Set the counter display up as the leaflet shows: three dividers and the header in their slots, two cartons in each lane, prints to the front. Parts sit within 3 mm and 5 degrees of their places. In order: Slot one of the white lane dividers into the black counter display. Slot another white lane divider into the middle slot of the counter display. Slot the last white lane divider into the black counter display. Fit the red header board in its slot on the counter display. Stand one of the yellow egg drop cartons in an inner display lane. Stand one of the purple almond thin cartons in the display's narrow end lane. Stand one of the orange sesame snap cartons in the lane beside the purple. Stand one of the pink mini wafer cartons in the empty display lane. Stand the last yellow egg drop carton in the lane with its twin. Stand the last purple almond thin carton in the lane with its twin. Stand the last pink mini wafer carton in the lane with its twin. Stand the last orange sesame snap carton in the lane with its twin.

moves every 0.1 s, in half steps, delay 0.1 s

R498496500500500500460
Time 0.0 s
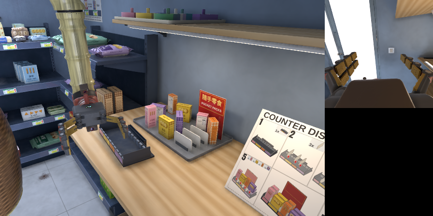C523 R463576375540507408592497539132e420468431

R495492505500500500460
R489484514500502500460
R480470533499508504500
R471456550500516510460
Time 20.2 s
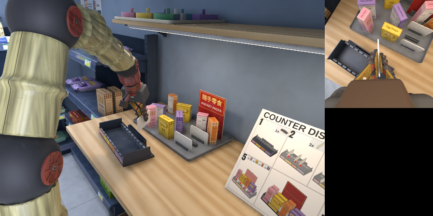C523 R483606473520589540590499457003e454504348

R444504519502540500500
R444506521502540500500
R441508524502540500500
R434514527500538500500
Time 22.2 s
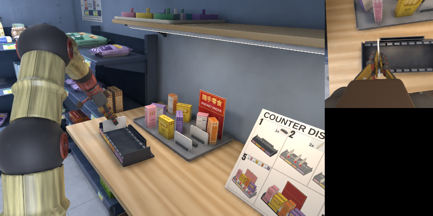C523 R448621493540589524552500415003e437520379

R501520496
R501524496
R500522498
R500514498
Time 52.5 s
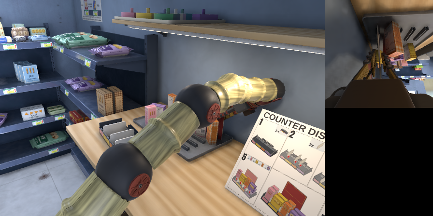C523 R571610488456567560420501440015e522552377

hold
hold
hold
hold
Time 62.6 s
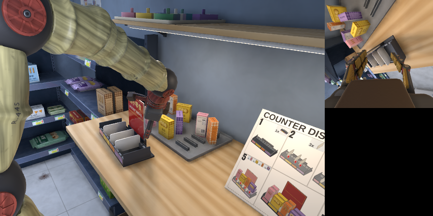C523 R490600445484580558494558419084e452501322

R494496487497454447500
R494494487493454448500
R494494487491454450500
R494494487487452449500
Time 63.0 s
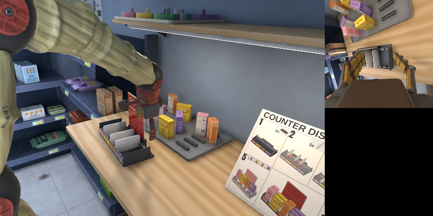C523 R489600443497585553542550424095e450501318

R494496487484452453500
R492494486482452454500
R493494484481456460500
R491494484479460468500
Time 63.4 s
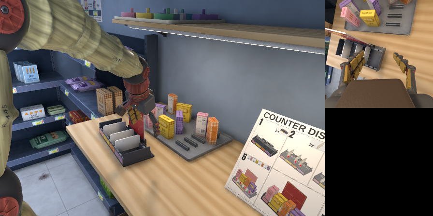C523 R487599440511589544582517445095e449500317

R491494484485474479500
R491494484492486488500
R494496487497494495500
hold
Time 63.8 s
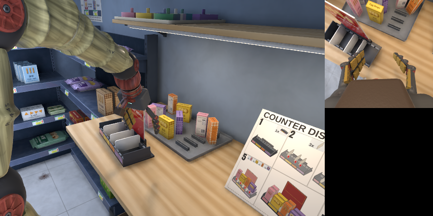C523 R486599438517591538591501458095e448500316

hold
hold
hold
hold
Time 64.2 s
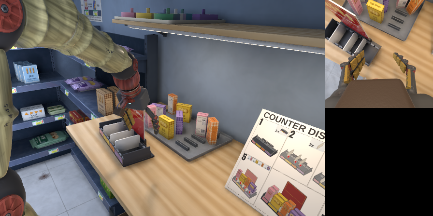C523 R486599437517591538591500459095e448500316

B500502500
B500507500
B500515500
B499524500
B499533500
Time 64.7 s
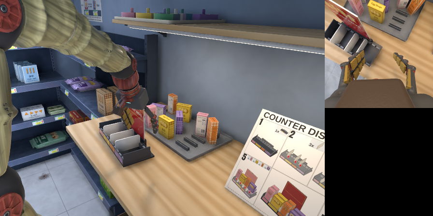C523 R483599440517591538591500459095e444500320

B499542500
B499549500
B498555500
B498559500
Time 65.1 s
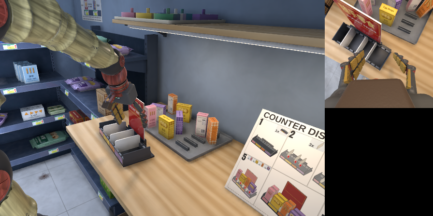C523 R473599451517591538591500459095e435500330

B498563500
B498566500
B498567500
B498567500
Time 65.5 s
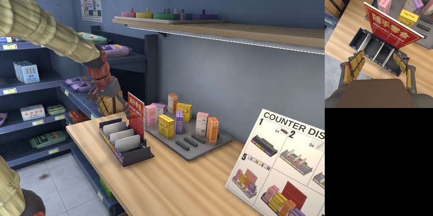C523 R455599469517591538591500459095e417500348

B498566500
B498563500
B498559500
B499554500
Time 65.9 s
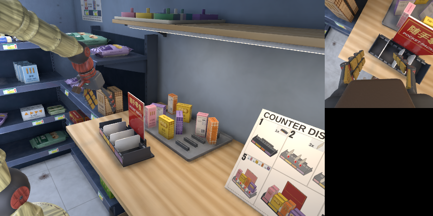C523 R434599490517591538591500459095e394500371

B499548500
R501496496 B499541500
B499533500
B499524500
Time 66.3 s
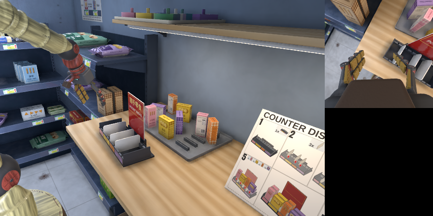C523 R420599504517591538591500459095e382500383

B499515500
hold
hold
hold
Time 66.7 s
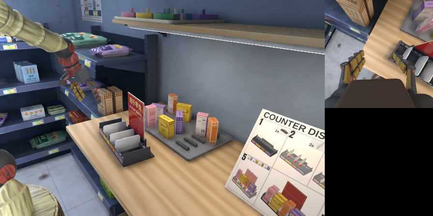C523 R417599507517591538591500459095e379500385

hold
hold
hold
hold
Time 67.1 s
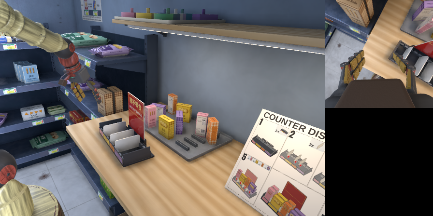C523 R417599507517591538591500459095e379500386

R502496498
R514496502
R529496509
R554496518
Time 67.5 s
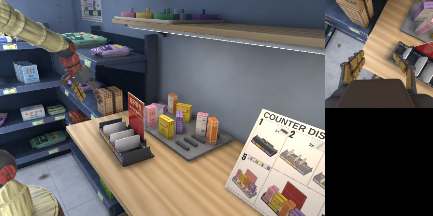C523 R418599508517591538591500459095e380500386

R577496526
R596496533
R604496534500500498500
R606498533
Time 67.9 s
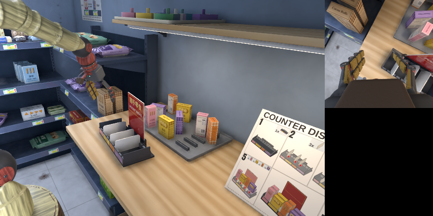C523 R437599515516591537591500459095e385501399

R606498531
R609500527
R610502523503500496500
R610504519505500497500
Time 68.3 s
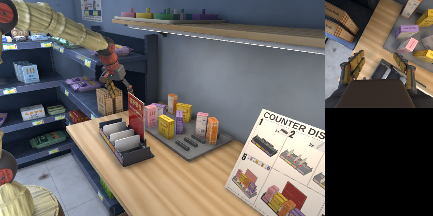C523 R457599521516591537591500460095e393503408

R611506517
R611506515504500499500
R611508513506500499500
R611508513507502497500
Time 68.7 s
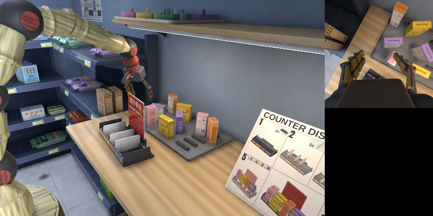C523 R483601525516590540592502460095e408509419

R612508512507502497500
R610510511
R610510509
R610508511
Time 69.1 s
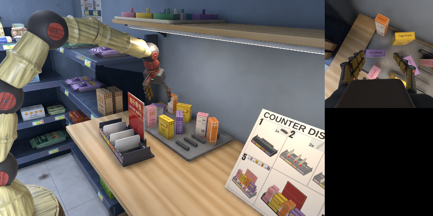C523 R503604528516589542592502460095e418514425

R608506509500502498500
R596506507496502499500
R578504506494500499500
R554502503494500499500
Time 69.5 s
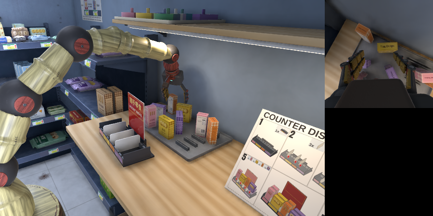C523 R524606530516590540591502459095e433525432

R533498500496500497500
R514494498
hold
R500498498
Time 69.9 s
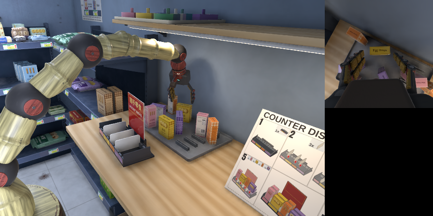C523 R530606530516591538591500460095e439530436

hold
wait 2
R498496498
R498496500
hold
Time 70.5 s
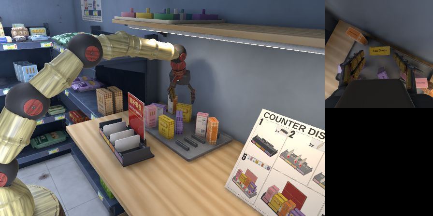C523 R530606530517591538591500459095e439531436

hold
hold
R504510501
R507524505
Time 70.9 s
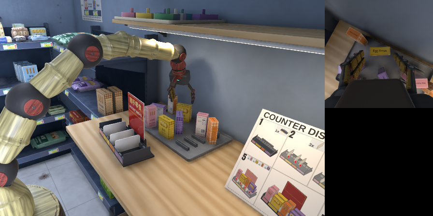C523 R530606531517591538591500459095e439531436

R512542512
R511546516
R508538514
R505522507500500500500
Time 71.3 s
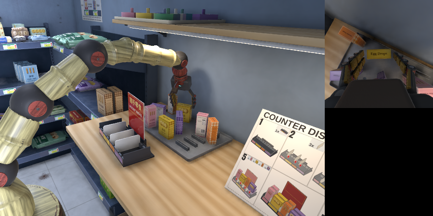C523 R533616534516591537591500459095e442535439

R502506502
hold
hold
R499496496500500500477
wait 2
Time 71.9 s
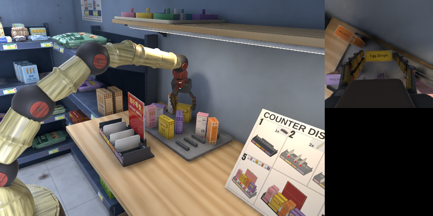C523 R533618535516591537591500459095e443537440

hold
hold
hold
hold
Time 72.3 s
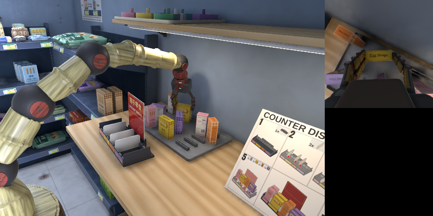C523 R533618535516591537591500459080e443537440

R498496498
R498496498500500500492
hold
hold
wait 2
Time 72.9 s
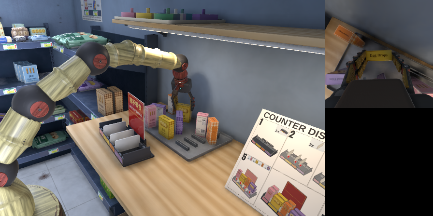C523 R533618535516591537591500459078e443537440

hold
R498482498
R498468498
R496450497
R488442498503502496500
R465436502509502494500
